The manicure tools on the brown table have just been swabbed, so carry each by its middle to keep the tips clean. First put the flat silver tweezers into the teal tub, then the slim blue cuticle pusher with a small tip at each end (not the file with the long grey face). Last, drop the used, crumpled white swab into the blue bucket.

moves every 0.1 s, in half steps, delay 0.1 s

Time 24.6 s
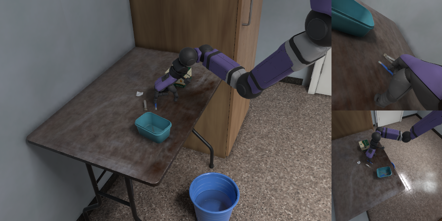C537 R491691526502599511400503490049t515502622i515594621m507536587r491531578l482532570e572649481

hold
Ri501496501
R502504499
R502504499
R499500498499500498500t500504497i500495498
R493492497497500499500t500510489i500489488
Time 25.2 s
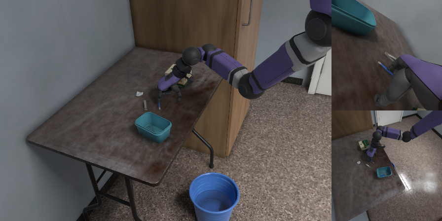C537 R494691527502599511401503490048t515501622i515592622m507536587r491531578l482532570e573649482

R489492498496500501500t500511487i501487484
R488494500496500501500t500511487i501490485
R490500499t501512491i501491492
R492502498497500499500t501512494i501490497
R492504498496500501500t502511496i502489499
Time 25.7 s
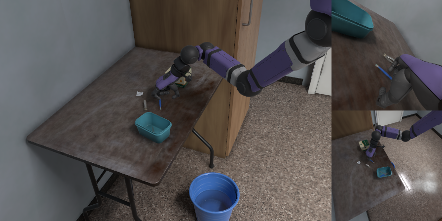C537 R492689526502600509400502490025t516517607i516577606m507536587r491531578l482532570e571647483

R491504501t501506499i500499500
R491504501498500501500t500502499i500497499m500499498r500500498l501500499
R489506498498500501500i500497500m499500500r500501500l500500501
R489504498496500501500t500501500
R490504499t500503500i500496500
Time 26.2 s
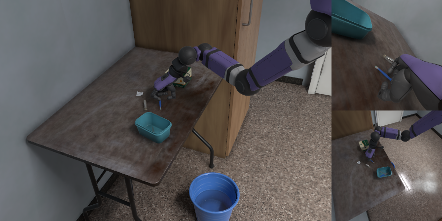C537 R489691526501600506400502490011t517527604i517568605m507536586r491531578l482532570e570647484

R491504501t500504500i500498500
R492506498498500501500t500501499i500498499r500499499l501500500
R492506498497500502500t500501500i500499500l501501500
R492506498i500498499
R492506498497500499500t501503499i501496498m501499496r500499496l501500497
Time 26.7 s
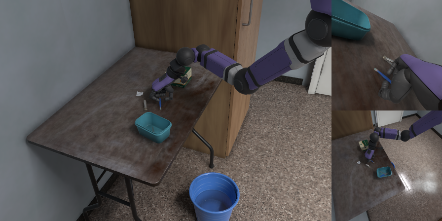C537 R487692526501600503400501490006t517529603i518565605m506536586r491532578l482532570e569645485

R492506498497498499500t501501500i500501500m500500501r500500499l500500501
R491504501497500502500i500501501r500500501
R491504501497500502500r500500501
R493510497
R494514499
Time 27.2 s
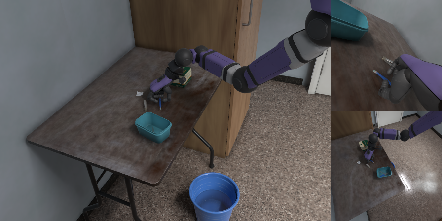C537 R485693525500600501401500490004t518531604i518565605m506536587r491531578l481532570e568644485

R500516500
R502516499
R500510500
hold
Ri499502501
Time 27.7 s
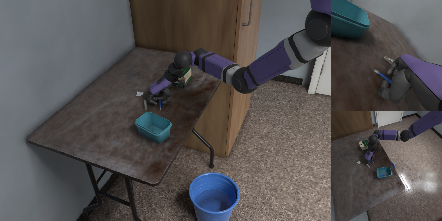C537 R484696525500600500401500490004t518531604i519563604m506536587r491531578l481532571e568645485

hold
Ri499503502
Rt500504500i500498501
Ri500497501
hold
Rt499503500i500496500
Ri501496500
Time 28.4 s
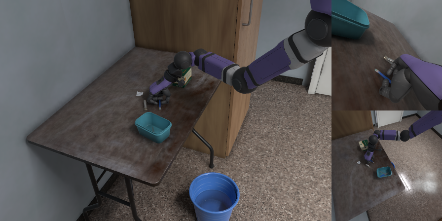C537 R484696525499600500401500490000t518534604i519561604m506536587r491531578l481532571e568645485

Rt500502500
Rt500502501i500496500
Ri499500501
Rt500500499i500499499m500500499l501500499
Rt501502498i501497498m501498496r500499496l502500497
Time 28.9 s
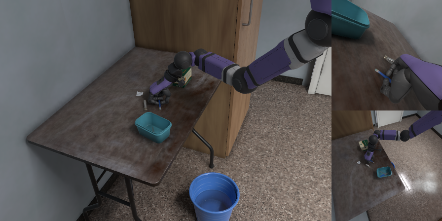C537 R484696525500600500401500490000t517537604i519557603m506536587r491531578l481532571e568645485

Rl502499496
Rt500503499m500498496r500499496l502499496
Ri500497499m500498496r500499496l501499496
Rm500498496r500499496l501499496
Rm500499496r500499496l501500496
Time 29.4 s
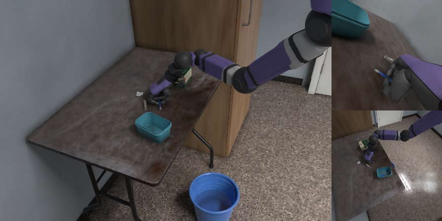C537 R484696525500600500401500490000t518538603i520556602m506534582r491530574l483531565e568645485

Rm500499496r500499496l501500497
R502498499m500499496r500499496l501500498
R502488499m500499496r500499496l500500498
R499470498
R494448499501500504500t501503499i501496499m500500498r500500497l500501499
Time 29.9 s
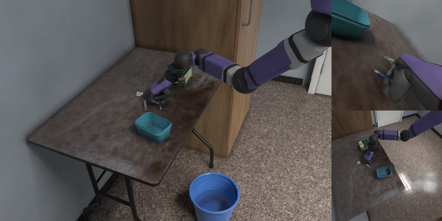C537 R484695525500600500401500490000t517538603i519556602m507532576r492529569l483530560e568645485

R483428492502500511500
R472414483504500521500t500504498m500501498r500500497
R465414461508498526500
R467424435511498524500
R478448409517500518500
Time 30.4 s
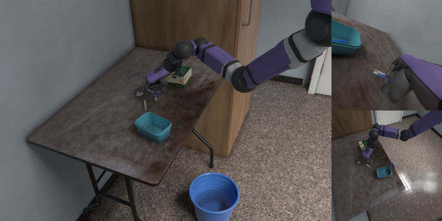C537 R479678522488599504401488489000t518538604i520555603m507532573r492528567l483531559e567645484

R493472392519502511500
R507494383520502506500
R511504382520500501500
R511506385519500500500
R509506391519500500500
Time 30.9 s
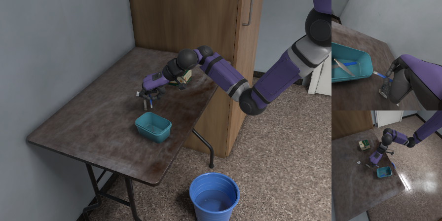C537 R477671496479596520403481487000t518538604i520555603m507533573r492528566l483531559e572657465

R510506407516500502500
R508506432512500500500
R505504463507500500500
R502500484
R501500494
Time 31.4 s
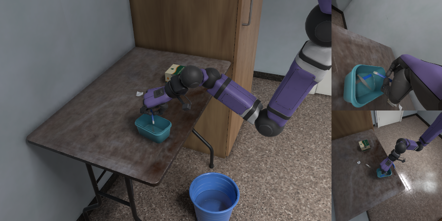C537 R479672476479593531403483485000t518538604i520555603m507533573r492528566l483531559e582665447

hold
hold
R500500500
hold
R500504500
R497518499500502500500
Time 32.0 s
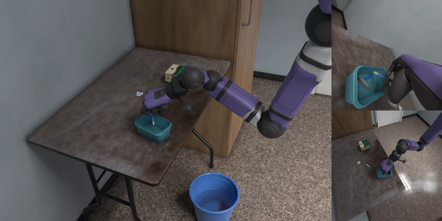C537 R479672476479593531403483485000t518538604i520555603m507533573r492528566l483531559e583665446

R499538498500504500500
R501554497
R503558501
R502548503
R501536502
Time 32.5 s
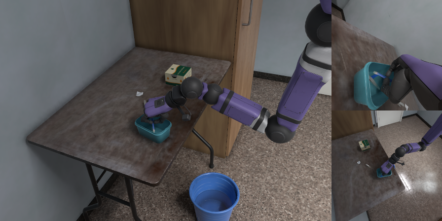C537 R479682476479593531402483487000t518538604i520555603m507533573r492528566l483531559e589666441

R500520500t501505497r500501498
hold
hold
hold
Rt500504498
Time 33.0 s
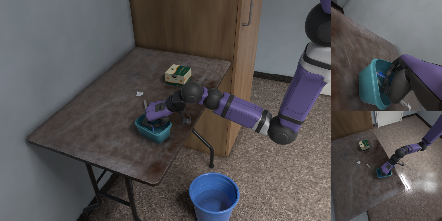C537 R479686476479593532402483487000t518538604i520555603m507533573r492529566l483531558e591667440

Rt500501499i500499499r500500499
Rt500499500i500501500r500499500l500500501
Rt500497501i500502501r500499500l500500501
Rt500496501i500504501r500500499l501500500
Rt500494501i499507502m500501505r500500503l500500504
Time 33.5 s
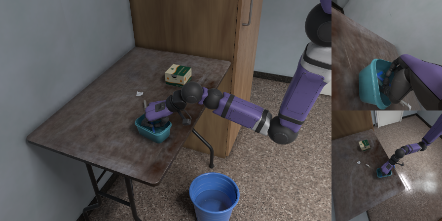C537 R479686476479593532402483487000t518537604i520556604m507533573r492528566l482531559e591667440

Rt500497500i499506501m500502508r500500505l500500506
Ri499504500m500502510r499502508l499501506
Rm500502508r499502506l500501505
Rm500502506r499502505l500502504
R500496500i499500500r500501504l500501505
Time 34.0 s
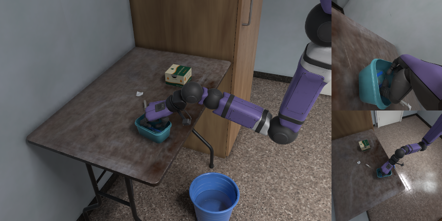C537 R479686476479593532402483487001t518533604i519563605m507535583r492530574l482532565e591667440

R500478500m499501502r500501503l500501502
R500454500l500500503
R498440501l500500502
R498444501m500500501
R500464500
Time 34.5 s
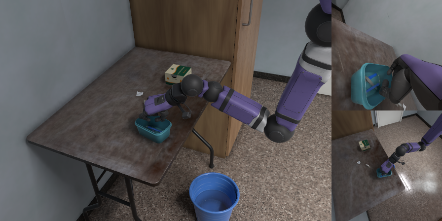C537 R479677476479592532402482487002t518533604i518563605m506536586r491531578l482532570e588666442

hold
hold
hold
hold
R493500522499502498500t500492500i499508501
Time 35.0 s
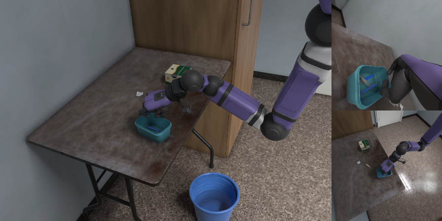C537 R479674476479593532402483487002t518533604i518563605m506536587r491531578l482532570e586666444

R488502547495506496500t499488502i498511501
R477502578491512494500
R473504594487514492500t499495500i499505500
R471504605486514493500
R470504611486516493500
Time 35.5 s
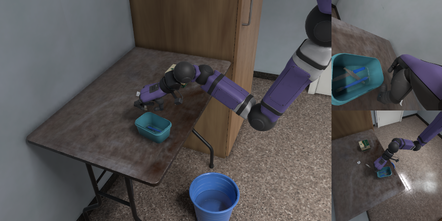C537 R475675491486595527401487495018t517522606i517574606m506536587r491531578l482532570e577662453

R471508608485516491500
R470510606483516492500
R469512609484516494500
R472516610485516495500
R472520607485516495500
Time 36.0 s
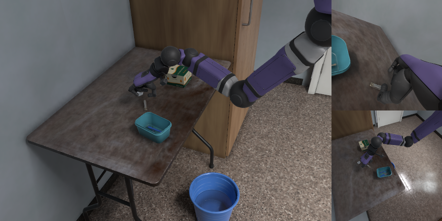C537 R468677518495599514401493510018t517522605i517574606m506536587r491531578l482532570e563651471

R471522605486516497500
R473526601488516496500
R476528590488516496500
R481522570492512498500
R486514548494508499500
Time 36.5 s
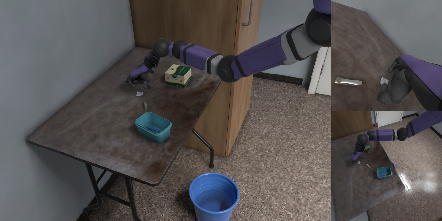C537 R462683542500600502403500524018t517522605i517574606m506536587r491531578l482532570e554634487

R494510523
R497504509500502500500
hold
hold
hold
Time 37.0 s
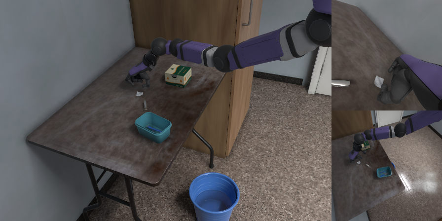C537 R460685547500600500404500527018t517522605i517574606m506536587r491531578l482532570e550626492

R497516499
R499534498
R501548497
R501550497
R499542498
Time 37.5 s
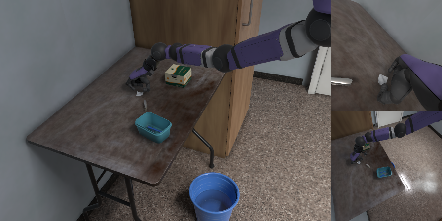C537 R460691547500600500404500527018t517522605i517574606m506536587r491531578l482532570e550625492

R500528500
R501512502
hold
R504508499i499502501
Ri499503501
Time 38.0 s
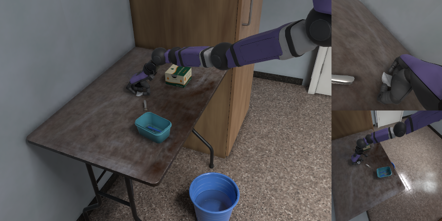C537 R460695547499600501404499526017t517522605i517572604m506536587r491531578l482532570e548623492

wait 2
Rt500505499i500497501
hold
Ri500496501
Rt501503500i501496501
hold
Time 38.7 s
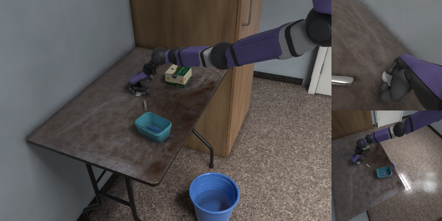C537 R459695547499600501404499526012t517526604i517571605m506536587r491531578l482532570e548623492

Rt500502500i500496500
Rt500502500i500496500
Rt500502500i500496500
Rt500503500i500496500
Rt500503500i500496500
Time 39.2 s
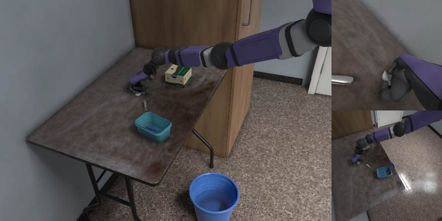C537 R459696547499600501404499527006t517529604i518566604m506536587r491531578l482532570e548623492

Rt500503500i500496500
Rt500503500i500496500
Ri500496500
Rt500503500i500496500
Rt500503500i500496500
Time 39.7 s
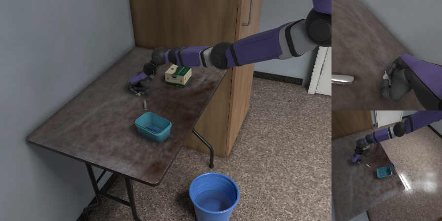C537 R460696547500600501404499527000t517534604i519560603m506536587r491531578l482532570e548623492

Rt500503500i500496500
Rt500503501i500496500
Rt501503500i501496499
Rt501503500i501496499
Rt501503501i501496499
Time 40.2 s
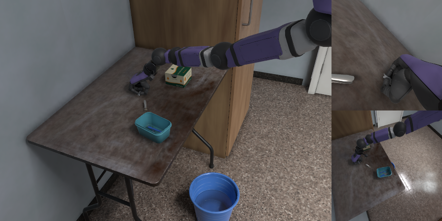C537 R460696547500600500404500527000t517538603i520554603m506536587r491531578l482532570e548623492

Rt500503501i500496499
Rt500503501
Rt500499500i500499499
Rt501503498i501496497m500500499r500499498l501500500
Rt501506496i502493495m500498496r500499496l501499496
Rt501508496i502492494l502499496
Ri502492495m500498496r500499496
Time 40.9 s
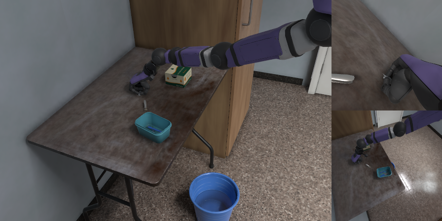C537 R460696547500600500404500527000t517539603i520553602m506535585r492531576l482532568e548623492

Rm500498496r500499496l502500496
R502500499m500498496r500499496l501499496
R502494499m500499496r500499496
R502478499m500499496r500499496l500499496
R500456500m501499496r500499496
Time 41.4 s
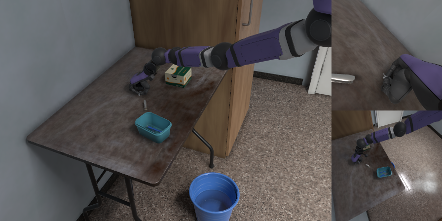C537 R460695547500600500404500527000t517539603i520552603m506533579r492529571l483530562e548623492

R500440500m501499496r500499496l501500497
R500432500m500499496r500499496l501500498
R500446500m500500496r500500496
R500472500l500501499
Rm500500498r500500497l500501499
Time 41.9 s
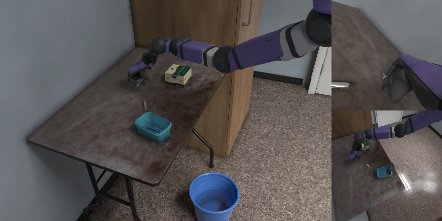C537 R460682547500600501404500527000t517539603i520552603m507532573r492528567l484530558e550626492

R500500500m500501498r500500497
Rm500501498
R500500500r500501498
R508502494502504499500m500500499
R518504488503506498500
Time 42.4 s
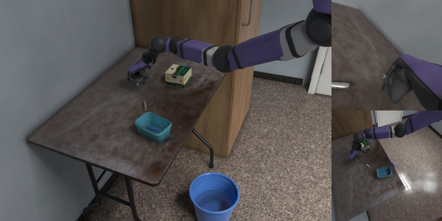C537 R460681547500600500404500527000t517539603i520552603m507533570r492529564l483531556e550626492

R537508476503510498500
R551508471504514499500
R567508468504520499500
R579510464504520499500
R592508461506522501500
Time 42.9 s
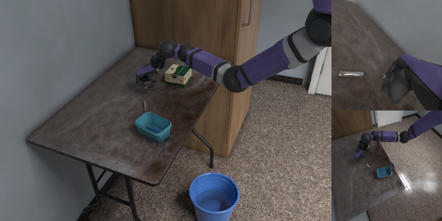C537 R472683541501600504408500538000t517539603i520552603m507532570r492529564l483531556e559642482

R601508460505522504500t501508496
R607506456503522505500
R610504456503520505500
R612504455504520507500
R611504453504520507500
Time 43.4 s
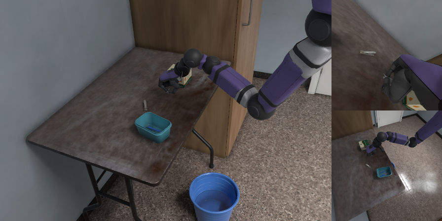C537 R498685530498600508416494554000t517539603i520552603m507532570r492529564l483531556e579660464

R610502452503520508500
R608500450503518508500
R607500448503518508500
R606504442502518511500
R603506439502518511500
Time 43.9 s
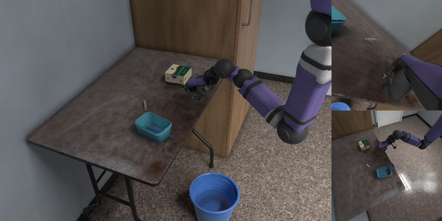C537 R525685518492599511427486567000t517539603i520552603m507532570r492529564l483531556e599668440

R602514437500518512500
R592536439499518513500
R577560447495520515500
R557586460494518513500
R537604473492514510500
